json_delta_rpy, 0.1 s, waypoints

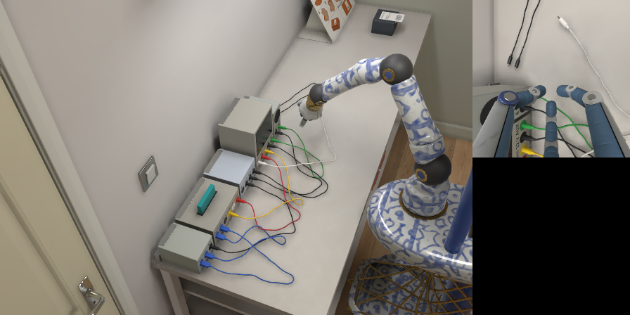R 571 -241 930, 33 -38 -86, -75 45 -49, 21, tips 0 -18 147, 16 9 146, -16 9 146. Base. Camera 68 1230 2287, 35 -61 -71, -90 -43 -8

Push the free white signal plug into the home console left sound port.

{"arm": {"position": {"x": -4.4, "y": -51.3, "z": -4.3}, "rotation": {"roll": 3.3, "pitch": 2.3, "yaw": -5.8}, "thumb": {"thumb_x": 0.0, "thumb_y": 0.5, "thumb_z": -0.8}, "index": {"index_x": 0.3, "index_y": 0.1, "index_z": 0.1}, "middle": {"middle_x": -0.3, "middle_y": 0.1, "middle_z": 0.1}}}
